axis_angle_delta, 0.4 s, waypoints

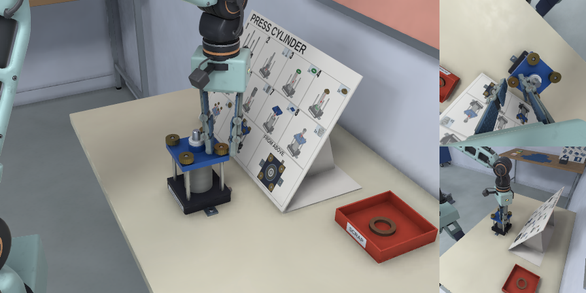R 437 273 939, -1 0 -100, -91 40 0, 33. Base. Camera 256 -566 1474, 17 83 -54, 98 -21 -1

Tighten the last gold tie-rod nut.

position: 0.0 0.0 0.8; rotation: 0.00 0.01 1.00 2.6; gripper: 3.7
base: 0.0 0.0 0.0
